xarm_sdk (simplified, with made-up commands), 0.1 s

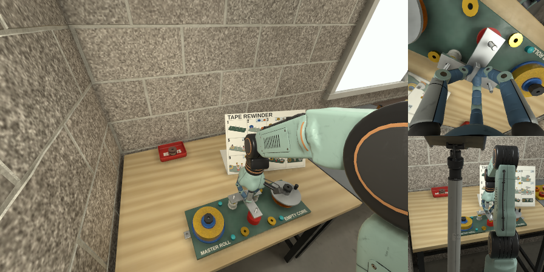R 419 17 71, 0 0 -100, -27 96 0, 5, tips 0 -15 147, 6 6 145, -6 6 145. Base. Camera 65 205 619, 81 -5 -58, -6 -100 0
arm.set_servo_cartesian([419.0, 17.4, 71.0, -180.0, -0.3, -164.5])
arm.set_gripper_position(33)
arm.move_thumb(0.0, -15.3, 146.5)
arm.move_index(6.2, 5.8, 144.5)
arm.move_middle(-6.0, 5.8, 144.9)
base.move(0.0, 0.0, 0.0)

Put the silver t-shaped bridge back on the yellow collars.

arm.set_servo_cartesian([418.9, 16.4, 70.1, -180.0, -0.3, -164.5])
arm.set_gripper_position(29)
arm.move_thumb(0.0, -16.8, 146.5)
arm.move_index(6.7, 6.4, 144.6)
arm.move_middle(-6.5, 6.4, 144.9)
